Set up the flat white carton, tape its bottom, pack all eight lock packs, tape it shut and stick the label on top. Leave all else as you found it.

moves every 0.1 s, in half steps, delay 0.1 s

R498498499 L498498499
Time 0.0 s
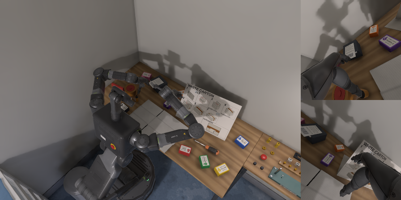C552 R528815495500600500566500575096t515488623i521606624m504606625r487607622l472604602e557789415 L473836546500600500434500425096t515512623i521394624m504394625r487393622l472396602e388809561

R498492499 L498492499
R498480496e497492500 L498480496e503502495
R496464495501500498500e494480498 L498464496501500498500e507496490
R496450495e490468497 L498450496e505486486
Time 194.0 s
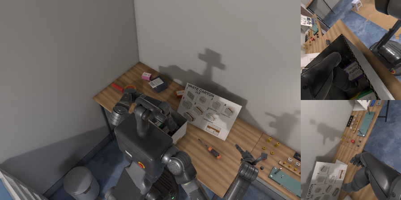C552 R616788382485536592572567485076t515501625i521592625m504592625r488593622l472593608e565805297 L516845449481596519432474568052t515488624i521421625m504421625r487422622l473424609e450809504

L497530500
hold
L500500503
hold
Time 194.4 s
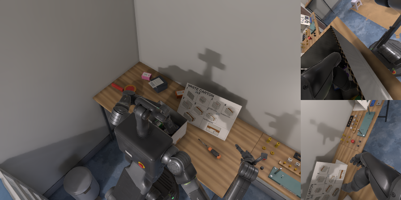C552 R616788382485536592572567485076t515501625i521592625m504592625r488593622l472593608e565805297 L516852449482597518431474568053t515488624i521421625m504421625r487422622l473424609e447812502

hold
L499500502t499491499i500505499m500503499r500502500
Lt500499500i500500501m500501500r500501500
Lt500501500i500499500m500499500r500499500l500499500
Lt500501500i500498500m500498500r500498500l500498500
Lt500501500i500498500m500497500r500497500l500497500
Lt500502500i500497500m500497500r500497500l500496500
Lt500505500i500494500m500494500r500492500l500490500
Lt500504500
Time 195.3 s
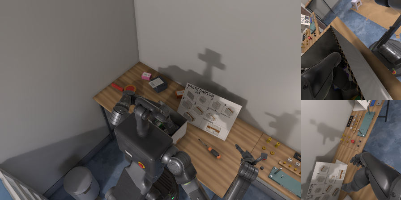C552 R616788382485536592572567485076t515501625i521592625m504592625r488593622l472593608e565805297 L516852449482597518431474568059t515491624i521418626m503417625r487419622l473421609e447812502

Lt500502500
hold
Lt500499500
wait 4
L499500504
hold
hold
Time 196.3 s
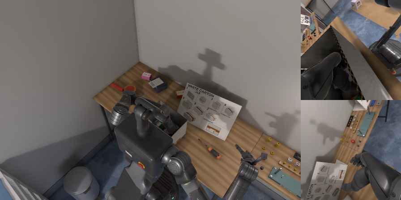C552 R616788382485536592572567485076t515501625i521592625m504592625r488593622l472593608e565805297 L516852449482597519431474568066t515494624i521413626m503413625r487412622l472412609e447812502

hold
L500452503
L504404505t500503500i500497500m501497500r500497500l500496499
L507376507t500505500i500495500m501495500r500495500l500494498
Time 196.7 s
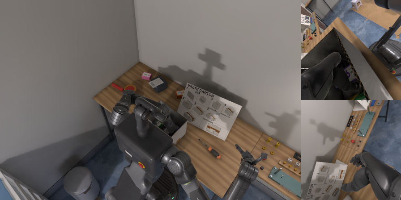C552 R616788382485536592572567485076t515501625i521592625m504592625r488593622l472593608e565805297 L516844449482597519431474568067t515494624i521412626m504412625r487411622l472412609e450808504

L506382512
L504388525500500500500l500497499
L501394543501500498500
L494402577502500497500
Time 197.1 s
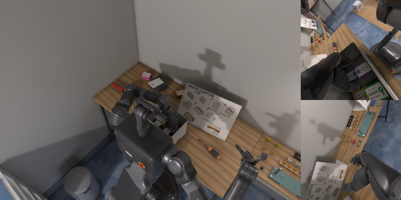C552 R616788382485536592572567485076t515501625i521592625m504592625r488593622l472593608e565805297 L517822454483597519431474568076t515498624i521408626m504408625r487407622l472406607e455797509

L488412607505500496500l500501500
L481432639507498493500
L476450660510498493500l500499500
L474480673509498491500l500499500
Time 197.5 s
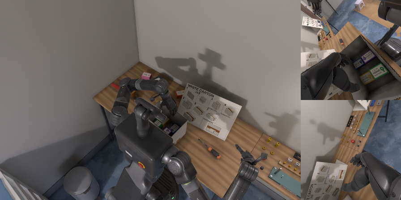C552 R616788382485536592572567485076t515501625i521592625m504592625r488593622l472593608e565805297 L514808478487596523430474566076t515499624i521408626m504408625r487407622l472406607e442788513

L477506676509500491500
L480534672507500493500
L481552671509500494500
L481566668508498496500
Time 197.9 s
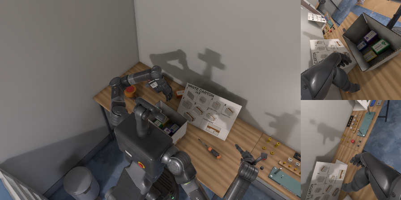C552 R616788382485536592572567485076t515501625i521592625m504592625r488593622l472593608e565805297 L511811507491596527428475565076t515499624i521408626m504408625r487407622l472406607e430787512

L482574666508498496500
L482580662505500496500e508510499
L485584659505500496500e524510500
L487584653505500496500
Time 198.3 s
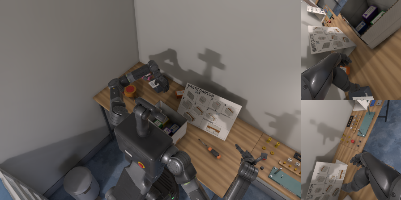C552 R616787382485536592572567485076t515501625i521592625m504592625r488593622l472593608e565805297 L507825539493595529427475564076t515499624i521408626m504408625r487407622l472406607e427790511

L488580644507500497500
L491558599
L497528545
hold
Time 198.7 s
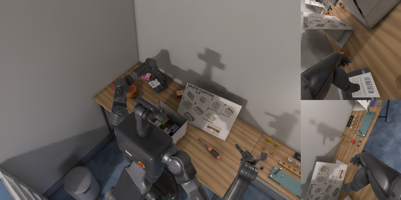C552 R616788382485536592572567485076t515501625i521592625m504592625r488593622l472593608e565805297 L504838563495595531426475563076t515499624i521408626m504408625r487407622l472406607e437791511

hold
hold
L500500500
hold
B498503495
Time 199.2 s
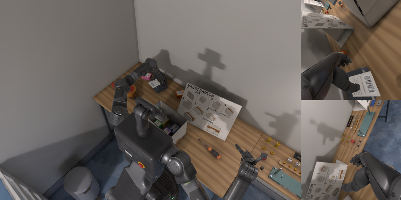C552 R616788382485536592572567485076t515501625i521592625m504592625r488593622l472593608e565805297 L505838563495594532427474563076t515499624i521408626m504408625r487407622l472406607e438791511

B495511484
B491520470
B488529456
B484537445
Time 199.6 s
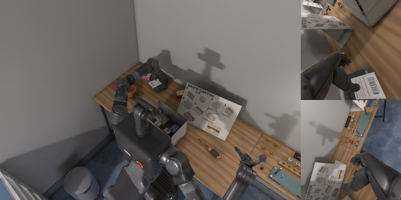C552 R610788376491536593571568481076t515501625i521592625m504592625r488593622l472593608e550805293 L510838562496594533431474567076t515499624i521408626m504408625r487407622l472406607e440791517

B482544436
B480549428
B479553422
B479553422
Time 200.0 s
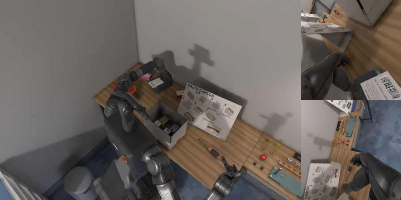C552 R589788361506536593567567470076t515501625i521592625m504592625r488593622l472593608e520805289 L520838562502594533442474578076t515499624i521408626m504408625r487407622l472406607e444791527

B479553421
B480551424
B481547431
B483542439
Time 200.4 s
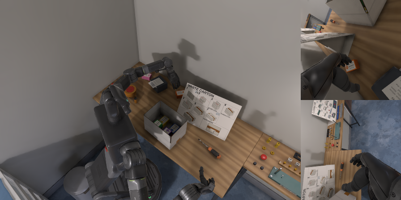C552 R557787347527536589559567455076t515501625i521592625m504592625r488593622l472593608e475805292 L535838558510594532461474589076t515499624i521408626m504408625r487407622l472406607e453791540

B486534450
B489525462
L505500496500500500500 B492517474
B497507488
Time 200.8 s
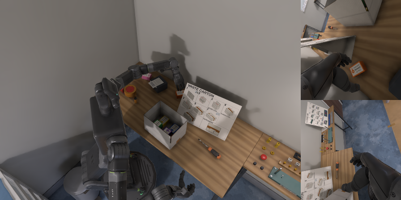C552 R533787342541536584551567446076t515501625i521592625m504592625r488593622l472593608e441805301 L545839554514595529476475594076t515499624i521408626m504408625r487407622l472406607e462791549

hold
hold
hold
hold
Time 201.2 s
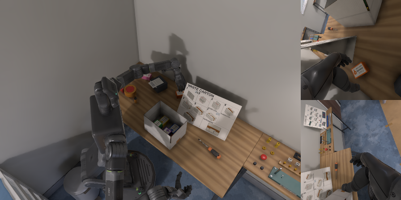C552 R532788341542536583550568446076t515501625i521592625m504592625r488593622l472593608e440805301 L546838552515594529477474594076t515499624i521408626m504408625r487407622l472406607e462791550

hold
hold
hold
hold
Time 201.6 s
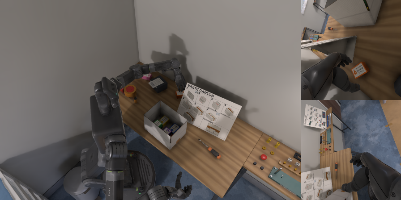C552 R531787341542536583550567446076t515501625i521592625m504592625r488593622l472593608e441805301 L546839552515594529477475594076t515499624i521408626m504408625r487407622l472406607e462791550

L502528494
L504552491500502500500
L503550492
hold
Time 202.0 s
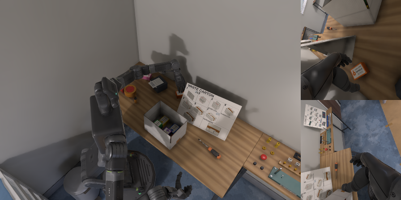C552 R532788341542536583550567446076t515501625i521592625m504592625r488593622l472593608e441805301 L547845551515595529478475594076t515499624i521408626m504408625r487407622l472406607e463794548

hold
hold
hold
hold
L503520502500502500500
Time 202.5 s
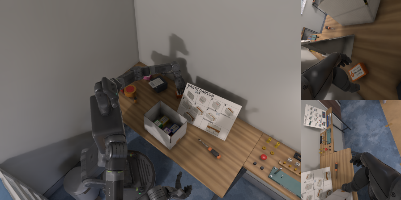C552 R532788341542536583550567446076t515501625i521592625m504592625r488593622l472593608e441805301 L547846551515594529478474594076t515499624i521408626m504408625r487407622l472406607e463794548

L509540504
L509560504500504500500
L507564505t500497500i500502500m500503500r500502500l500502501
L503566502i500501500m500501500r500503500
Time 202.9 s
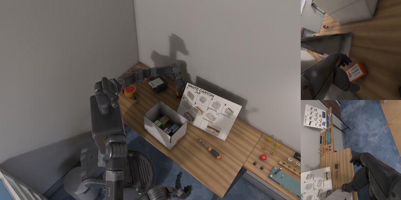C552 R532788341542536583550567446076t515501625i521592625m504592625r488593622l472593608e441805301 L548856552516594529480475595075t515498624i521408626m504408625r487407622l472406608e466798545

L502560501t500491500i500504500m500502500l500502501
L500538500t500498500i500501500
Lt500493500i500504500m500503500
Lt500503500i500500499m500501500
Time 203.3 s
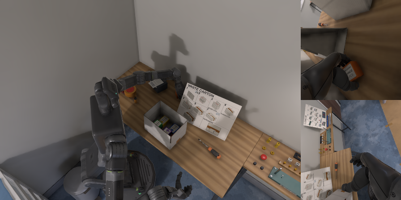C552 R532788341542536583550567446076t515501625i521592625m504592625r488593622l472593608e441805301 L549864552516594529480475595065t515491625i521412625m504411625r487410622l472408608e467800542

Lt500499500i500502500m500502500r500502500l500503501
Lt500496500i500505500m500505500r500504500l500505501
Lt500496500i500506500r500504500l500505501
Lt500496500i500505500m500505500r500504500l500504500
Lt500497500i500505500m500505500r500504500l500504500
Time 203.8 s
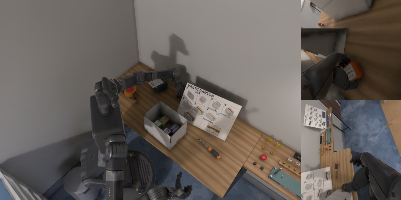C552 R532788341542536583550567446076t515501625i521592625m504592625r488593622l472593608e441805301 L549864552516594529480474595057t515489625i521417625m504416625r487414622l472414610e467800542

Lt500497500i500505500m500505500r500505500
Lt500499500i500501500m499500500r500506500l500505500
Lt500491499i500503500m500501499r500506500
Lt501484498i500507499m500502499
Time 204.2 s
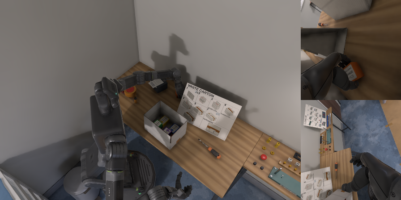C552 R532788341542536583550567446076t515501625i521592625m504592625r488593622l472593608e441805301 L549864552516594529480474595056t515489625i521419625m504418626r487420622l472419610e467800542

Lt501482498i500508499m500504499r501502499
Lt500482497i500511499m500506499r501503499l500501500
Lm500507499l500502500
hold
Lt500483498
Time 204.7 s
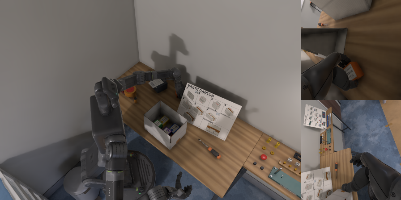C552 R532788341542536583550567446076t515501625i521592625m504592625r488593622l472593608e441805301 L549864552516594529480474595052t516486624i521419625m504419625r488420622l472422609e467800542

Lm500505499
hold
L495472497500498500500
L487422488500496500500
L471378475500492500500e447464553
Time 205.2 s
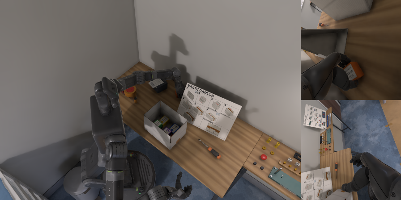C552 R532788341542536583550567446076t515501625i521592625m504592625r488593622l472593608e441805301 L548858551515594529479474594052t516486624i521419625m504419625r488420622l472423609e465799545

L451364455500488500500
L436368432500484500500
L432372407497480500500
L438376384497474500500
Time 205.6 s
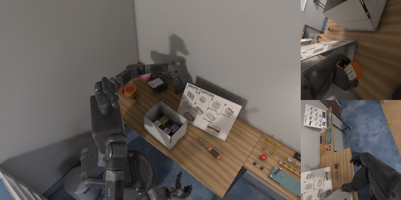C552 R531787341542536583550567446076t515501625i521592625m504592625r488593622l472593608e441805301 L537833539513594531469474592052t516486624i521419625m504419625r488420622l472423609e452792555

L449384365499472502500
L458396352499470502500
L466410338499468502500
L467432333499466502500t499483497e574482465
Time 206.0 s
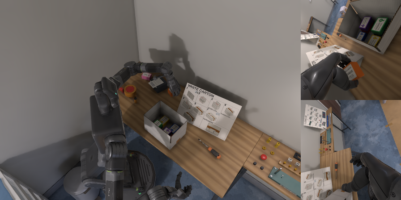C552 R531788341542536583550567446076t515501625i521592625m504592625r488593622l472593608e440805301 L528813511507594533452474584052t516486624i521419625m504419625r488420622l472423609e455788555

L457456329499464502500
L437482337497462500500
L407512352497462500500
L407524389497468500500
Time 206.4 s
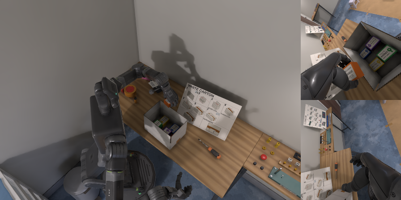C552 R532788340542536583550567446076t515501625i521592625m504592625r488593622l472593608e441805301 L516808479499594533433474570052t515486624i521420625m504419625r488420622l472423609e470788545

L440518443
hold
hold
L502500504
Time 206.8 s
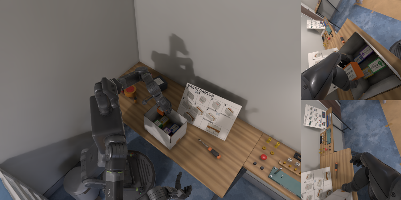C552 R531788341542536583550567446076t515501625i521592625m504592625r488593622l472593608e441805301 L508811472496595532428475565052t515486624i521420625m504419625r488420622l472423609e473789542

L502504501500500500500
L502542501
L503584500500502500500
L501612506
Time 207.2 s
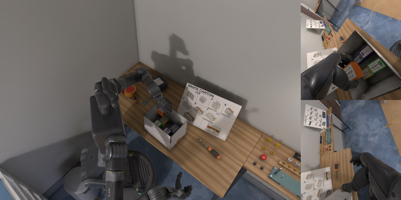C552 R532788340542536583550567446076t515501625i521592625m504592625r488593622l472593608e441805301 L509815472496594533428475565052t515486624i521420625m504419625r488420622l472423609e473791542

L503608510
L501598516
L502586518
L502576518
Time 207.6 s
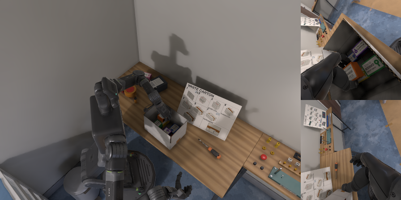C552 R532788341542536583550567446076t515501625i521592625m504592625r488593622l472593608e441805301 L509838474496594533429474565052t515486624i521420625m504419625r488420622l472423609e463803544

L501570516
L501562513
L499554509500502500500
L497542505t503483498m500503500r499501500
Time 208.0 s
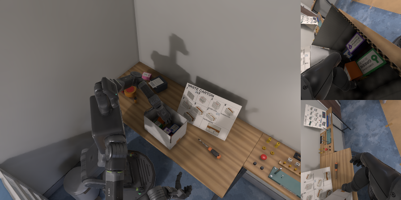C552 R531788340542536583550567446076t515501625i521592625m504592625r488593622l472593608e440805301 L510849476497595532429475566051t513486624i521420625m504421624r488422621l472423609e458807545

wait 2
Lt504483498i499502500m501505500r500502500
hold
L502500501
hold
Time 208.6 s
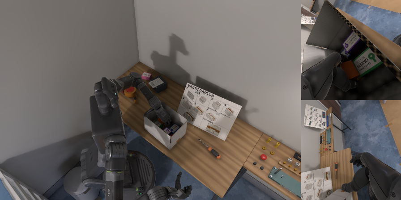C552 R531788341542536583550567446076t515501625i521592625m504592625r488593622l472593608e441805301 L509851476497594533429475566048t514485624i521425625m504420625r487421621l472423609e457808545

hold
Lt502485498i500505499m500506499
hold
L500500503
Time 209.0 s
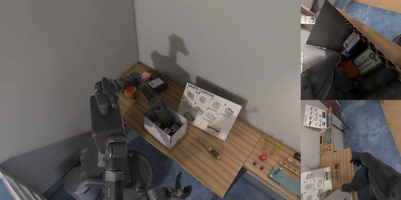C552 R531788341542536583550567446076t515501625i521592625m504592625r488593622l472593608e441805301 L509851476497594533429475566048t516484624i521424625m504420625r487422621l472423609e457808545

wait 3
L500500503500500500500t500487499i500504500m500505500
Lt500495500i500502500m500502500r500501500
Lt500501500i500499500m500499500r500499500
Ll500499500
Lt500501500i500498500m500498500r500498500l500497500
Lt500502500i500498500m500498500r500497500l500496500
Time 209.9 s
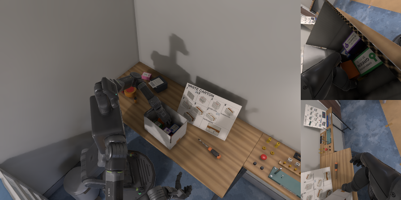C552 R531788341542536583550567446076t515501625i521592625m504592625r488593622l472593608e441805301 L509851476497594533430475566051t516486624i521423625m504418625r487421621l472422610e457808545

Lt500505500i500495500m500495500r500495500l500494500
Lt500507500i500492500m500493500r500493500l501493500
Li500493500m500496500
Lm501500500
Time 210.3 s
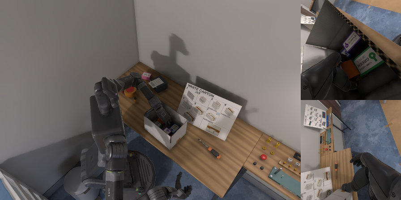C552 R531788341542536583550567446076t515501625i521592625m504592625r488593622l472593608e441805301 L509851476497594533429475566061t516491624i521417625m504413625r487416621l472415610e457808545

Li500498500r501499500l500497500
Lm500501500
Lt499500500
hold
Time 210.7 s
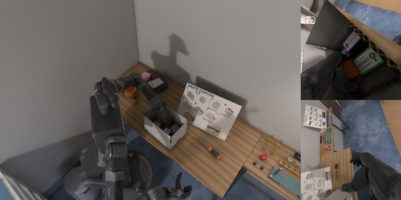C552 R531788341542536583550567446076t515501625i521592625m504592625r488593622l472593608e441805301 L509851476497594533429475566066t516494624i521413625m504413625r488413621l473411609e457808545

hold
Le496512495
L502500501e486540482
Le474564467
Le468578455
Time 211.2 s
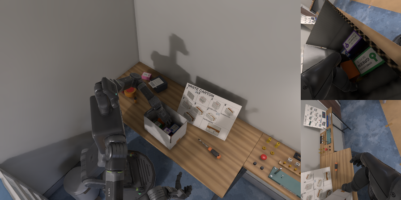C552 R532788341542536583550567446076t515501625i521592625m504592625r488593622l472593608e441805301 L510851476497594533429475566066t515494624i521413625m504413625r488413621l473412610e455814542

Le467578450
Le469578441
Le469574433
Le469570426
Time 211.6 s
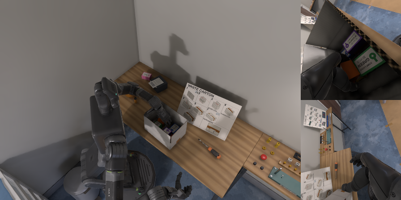C552 R531788341542536583550567446076t515501625i521592625m504592625r488593622l472593608e441805301 L509851476497595532429475566066t515494624i521413625m504413625r488413621l473412610e449829531

Le472564419
Le474560410
Le475554404
Le478548403
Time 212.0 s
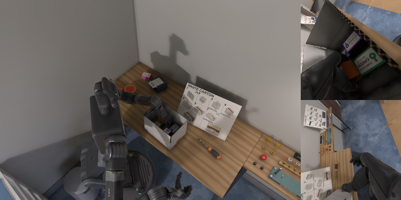C552 R531787341542536583550567446076t515501625i521592625m504592625r488593622l472593608e441805301 L509851476497595532429475566066t515494624i521413625m504413625r488413621l473412610e443841515

L500498503500498500500e487530429
hold
hold
hold
